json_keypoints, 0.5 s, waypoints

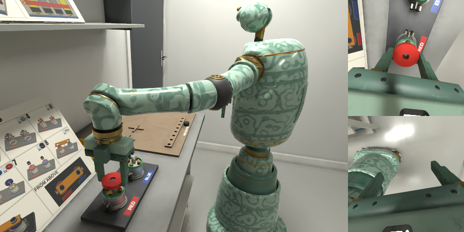R 286 -295 767, 0 0 -100, 28 -96 0, 110. L 273 778 950, 0 -1 -100, -97 -25 0, 57. Base. Camera -87 1119 1331, 43 -81 -39, -88 -48 3
{"right": {"points": [285.8, -294.3, 887.5, 267.9, -232.3, 767.2, 303.8, -357.3, 767.7]}, "left": {"points": [273.1, 779.1, 1069.6, 236.1, 768.4, 949.7, 310.2, 787.9, 949.6]}, "base": [0.0, 0.0, 0.000]}

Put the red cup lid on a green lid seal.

{"right": {"points": [285.0, -294.1, 887.2, 267.6, -232.5, 766.7, 303.5, -357.5, 767.8]}, "left": {"points": [273.6, 778.2, 1053.6, 240.9, 769.9, 933.8, 305.3, 786.5, 933.5]}, "base": [0.2, -0.6, -0.001]}
